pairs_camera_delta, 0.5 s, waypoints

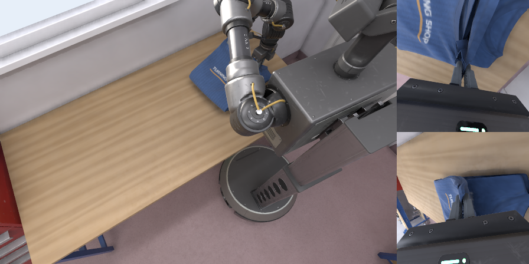R 163 -463 1157, -51 56 65, 59 -32 74, 6. L 289 -319 1088, -6 46 89, 76 -56 34, 7. Base. Camera 1021, -2 -41 -91

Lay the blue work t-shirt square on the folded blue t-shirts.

R: position x=+25 y=-4 z=+42 rotation rx=+0.0 ry=-0.1 rz=+0.0 grip=-1 | L: position x=+25 y=-4 z=+42 rotation rx=+1.6 ry=+2.2 rz=-1.0 grip=-3
